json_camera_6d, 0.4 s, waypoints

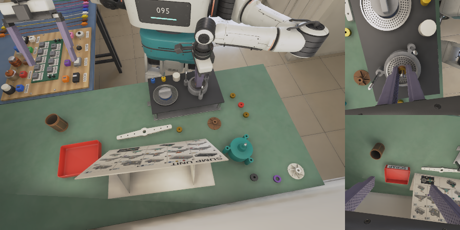R -399 -185 606, 8 82 57, 99 -12 2, 128. L 112 -144 798, 4 45 89, -17 -88 45, 17. Base. Camera 1572, -3 -44 -90
{"right": {"position": [-0.399, -0.185, 0.606], "rotation": [-0.088, -0.566, 0.819, 0.993, -0.119, 0.024], "gripper": 0.128}, "left": {"position": [0.112, -0.144, 0.798], "rotation": [-0.985, 0.166, -0.037, -0.165, -0.878, 0.448], "gripper": 0.017}, "base": [0.000, 0.000, 0.000]}

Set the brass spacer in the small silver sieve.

{"right": {"position": [-0.399, -0.185, 0.606], "rotation": [-0.088, -0.566, 0.820, 0.993, -0.119, 0.024], "gripper": 0.128}, "left": {"position": [0.112, -0.143, 0.798], "rotation": [-0.985, 0.166, -0.037, -0.165, -0.879, 0.448], "gripper": 0.028}, "base": [0.000, 0.000, 0.000]}
